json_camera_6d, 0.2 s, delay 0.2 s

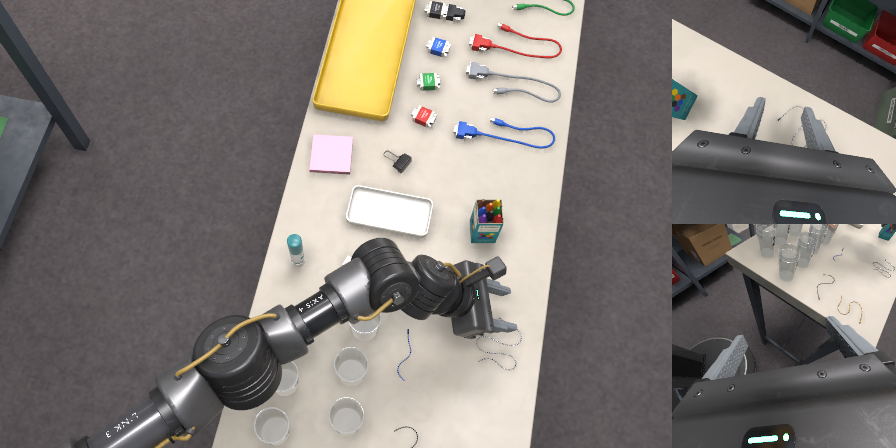R 71 553 1018, -25 -45 86, 81 -58 -6, 110. L 277 140 1248, 73 23 65, 7 91 -40, 52. Camera 2143, -3 -40 -92
{"right": {"position": [0.071, 0.553, 1.018], "rotation": [-0.525, -0.682, -0.509, 0.813, -0.579, -0.062], "gripper": 0.110}, "left": {"position": [0.277, 0.140, 1.248], "rotation": [0.682, -0.340, -0.648, 0.074, 0.913, -0.401], "gripper": 0.052}}

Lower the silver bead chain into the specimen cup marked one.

{"right": {"position": [0.071, 0.553, 1.019], "rotation": [-0.525, -0.682, -0.509, 0.813, -0.579, -0.061], "gripper": 0.110}, "left": {"position": [0.278, 0.142, 1.254], "rotation": [0.683, -0.341, -0.647, 0.075, 0.913, -0.402], "gripper": 0.013}}
